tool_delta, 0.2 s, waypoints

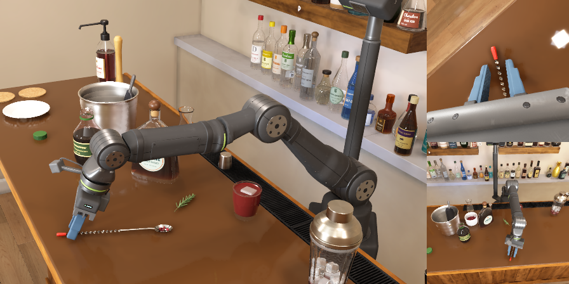R -290 728 991, -40 92 -5, -13 0 99, 28. Camera 747, 2 44 90, 100 -4 0

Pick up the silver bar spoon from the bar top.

R499500500500500500497
